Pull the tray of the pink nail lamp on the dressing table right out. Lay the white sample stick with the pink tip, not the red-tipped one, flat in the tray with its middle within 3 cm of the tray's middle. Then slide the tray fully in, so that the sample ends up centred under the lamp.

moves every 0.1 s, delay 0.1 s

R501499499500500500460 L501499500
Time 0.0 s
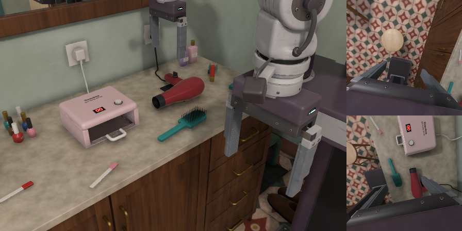C533 R496592483500600500435500576110e545495453 L535589346500600500435500576110e595500358

R498502496500500500460
R493507490500500501460 L501500499
R485513482501500501460
R477519473501500501460 L501500499
R472524467501500501460
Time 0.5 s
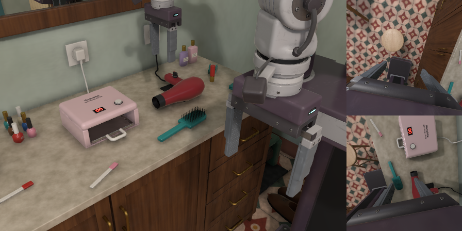C533 R491596477500600501435499576049e543496452 L536589346500600500435500576110e594500358

R470527465502500502490
R469527464
R469527463501500503500
R469528464501500503500
R469530466501500503500
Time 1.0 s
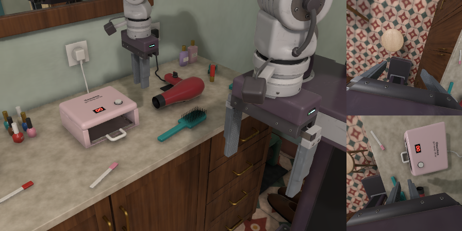C533 R475611459498600504435495576024e529504447 L535589346500600500435500576110e595500358

R470532471501500503500
R472535478
R479531487501500502500
R488523496
R495513501500500502500
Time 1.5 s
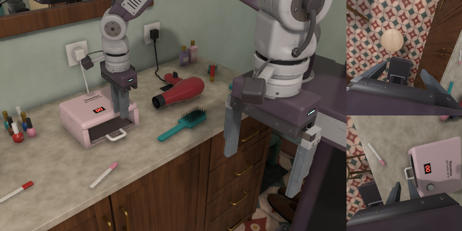C533 R461628448496600507435492576024e514517441 L535589346500600500435500576110e595500358

R499505502
hold
hold
hold
hold
hold
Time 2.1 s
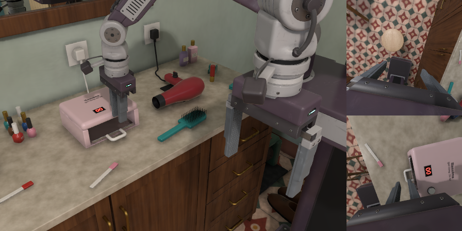C533 R460630448495600506435492576024e512520441 L535589346500600500435500576110e595500358

R502498500
hold
R502498500
hold
hold
R500506501
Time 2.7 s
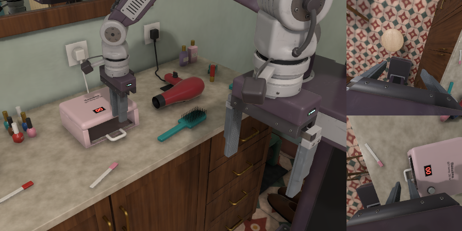C533 R461630448494600506435491576024e512520441 L535589346500600500435500576110e595500358

R499514502
R497524504
R496531505
R497533504
R498530503
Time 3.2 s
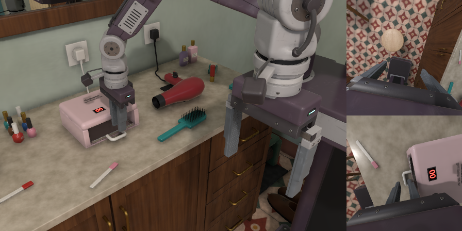C533 R459641450495600506435492576024e508527442 L535589346500600500435500576110e595500358

R499523502
R500516501
R501508500
R501502500
hold
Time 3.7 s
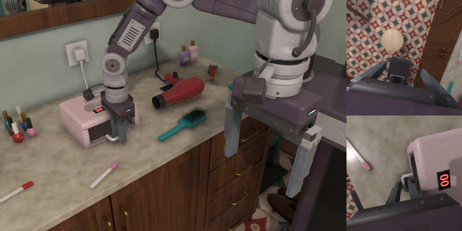C533 R458651451495600506435492576024e504535443 L535589346500600500435500576110e595500358

hold
R501498500500500501484
hold
R501499500500500500500
hold
R504499497
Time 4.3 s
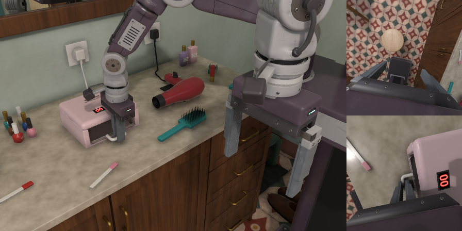C533 R458651451494600506435491575010e505535443 L535589346500600500435500576110e595500358

R509499491
R516499483
R524499474
R529499468
R531499466
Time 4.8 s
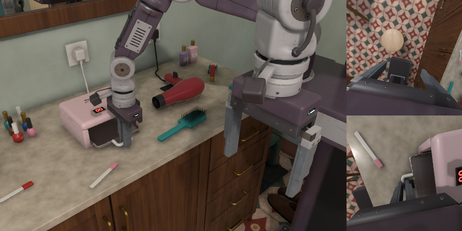C533 R465651442494600506435491575009e506531439 L535589346500600500435500576110e594500358

R529499468
R525499472
R520499478
R515499485
R509499491
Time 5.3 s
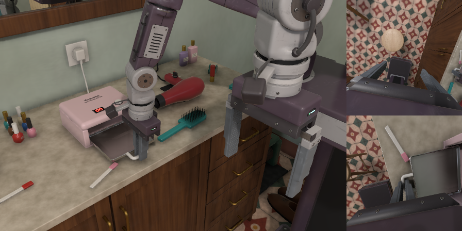C533 R477651428493600507435491575009e509526428 L535589346500600500435500576110e594500358

R505499497
hold
hold
R503499500500501500523
hold
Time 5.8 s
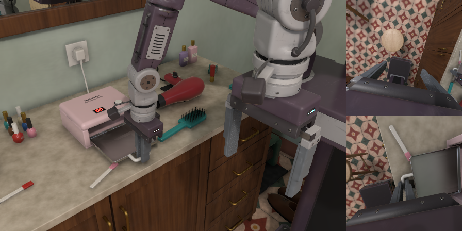C533 R478651427494600506435491575009e510525427 L535589346500600500435500576110e595500358

hold
hold
R501498500
R501491499
R500481498500499500500
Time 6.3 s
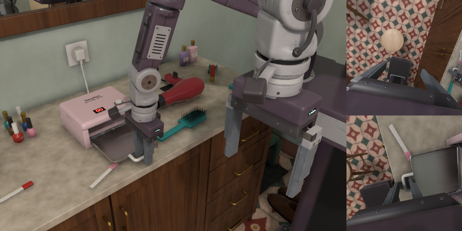C533 R479650426494600507435491576032e510525427 L535589346500600500435500576110e595500358

R493471493500496499500
R483467487499492498500
R470475480498488497500
R460488476497484497500
R456498476497483497500
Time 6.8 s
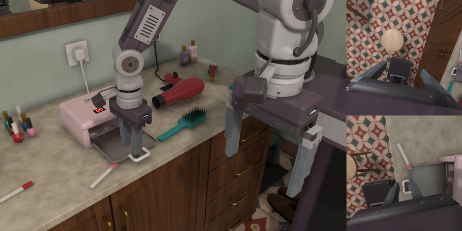C533 R470638420496600504426494567032e513520426 L536589346500600500435500576110e594500358

R459502478497484497500
R471505484498489498500
R484507490499493500500
R494505496499497501500
R499502499
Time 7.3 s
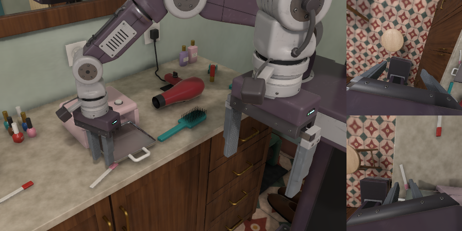C533 R454640412500600501413500549032e506535423 L535589346500600500435500576110e595500358

R500500500
hold
hold
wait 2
R501505500
R501513500
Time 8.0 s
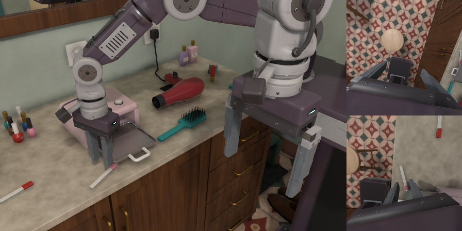C533 R453641411500600500413500550032e505536423 L535589346500600500435500576110e595500358

R501521500
R500524500
R500520500
R501514500
R501506500
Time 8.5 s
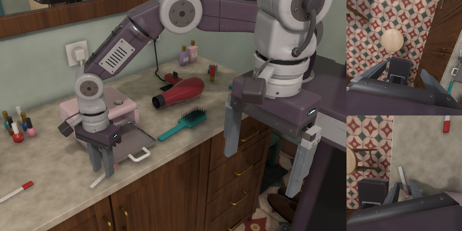C533 R453651412500600500413500550032e503544422 L535589346500600500435500576110e595500358

hold
hold
R501499500500500500468
hold
R502499500
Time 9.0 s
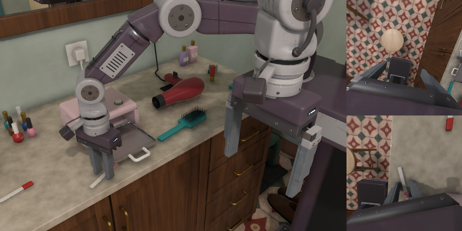C533 R453653412500600500413500550015e503546422 L535589346500600500435500576110e595500358

hold
R501498499
R500498497
R497498493
R495498489
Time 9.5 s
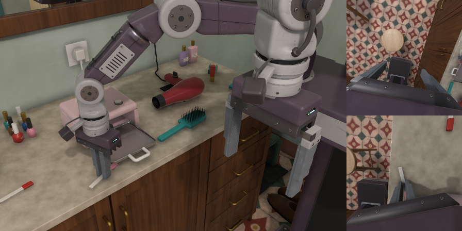C533 R453653411500600500413500550011e503546422 L535589346500600500435500576110e595500358

R494496487
R495485489
R497473494
R503466510500503500500
R509468527500507500500
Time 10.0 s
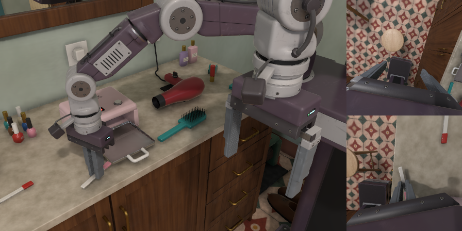C533 R450646406500600500413500550011e503546420 L535589346500600500435500576110e595500358

R513479542500510500500
R516492552500512499500
R516498556500513499500
R516500555501513499500
R516503553501513499500
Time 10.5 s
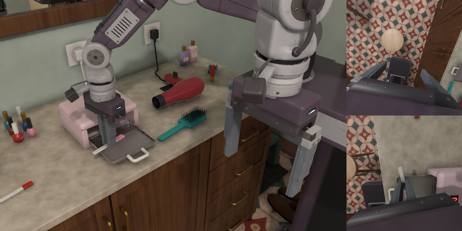C533 R456639430499600499425500566011e506531432 L535589346500600500435500576110e595500358

R514507547501511500500
R510512532501507500500
R506514516501504500500
R503510506
hold
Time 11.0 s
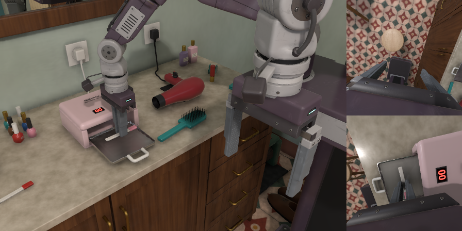C533 R461644447500600500435500576011e506531443 L535589346500600500435500576110e595500358

R501499500
hold
hold
R501505500
R501510500
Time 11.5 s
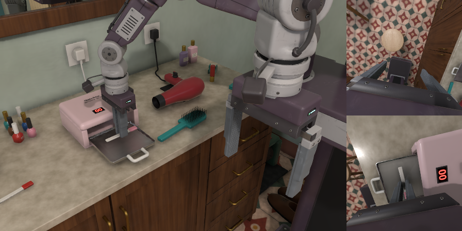C533 R461645448500600500435500576011e506531443 L535589346500600500435500576110e595500358

R500512500
R500509500
R501505500
hold
hold
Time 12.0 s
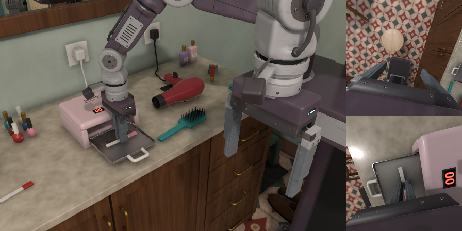C533 R461650448500600500435500576011e505535443 L535589346500600500435500576110e595500358

hold
R501498500500500500513
hold
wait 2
R502498500
R502491499
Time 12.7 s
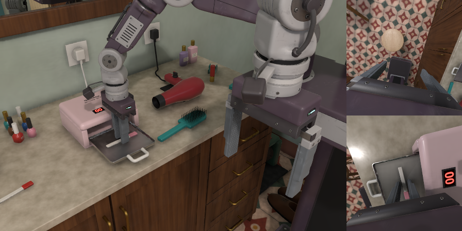C533 R461650448500600500435500576024e505535443 L535589346500600500435500576110e595500358

R504483497
R512479487
R522480475
R530487465
R535494460
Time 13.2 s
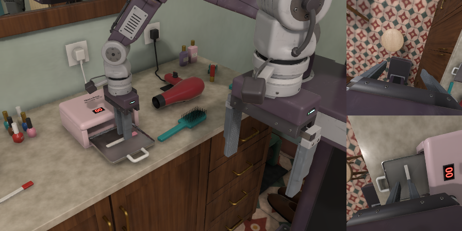C533 R465642442500600500435500576024e508527440 L535589346500600500435500576110e595500358

R537498459
R535501460
R529511468
R521521477
R512524488
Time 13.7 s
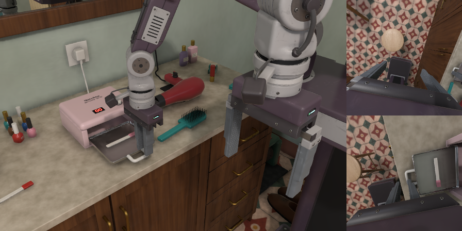C533 R482643423499600501435499576024e513519428 L536589346500600500435500576110e594500358

R505520495
R502511499
hold
hold
hold
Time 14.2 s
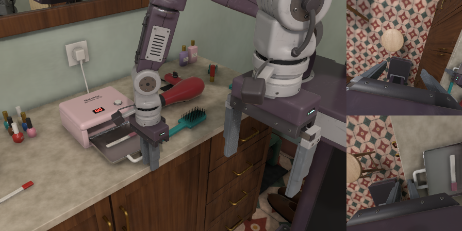C533 R484651420500600500435500576024e510525425 L535589346500600500435500576110e595500358

hold
R496499505500500500476
R491499511
R487499517
R484500520
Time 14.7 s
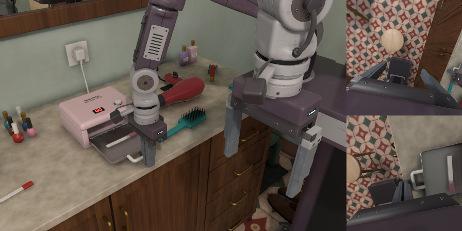C533 R482651422500600500435500576000e510525427 L535589346500600500435500576110e594500358

R479500526
R474499531
R471499534
R471499534
R475499531
